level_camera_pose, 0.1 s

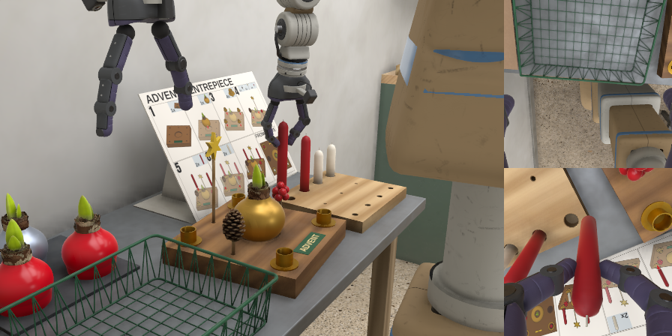R 66 295 1095, -9 98 16, -90 -1 -44, 16, tips 0 -17 146, 0 16 146. L -119 126 602, 0 100 0, 46 0 89, 126, tips 0 75 146, 0 -74 147. Base. Camera 464, 0 31 95, 100 0 0
R517574524491598516410499456016t500500500i500500500 L470532400500600500546500589126t500500500i500500500 B500500500

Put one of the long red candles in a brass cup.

R509568514491598515413500451001t500513495i500482492
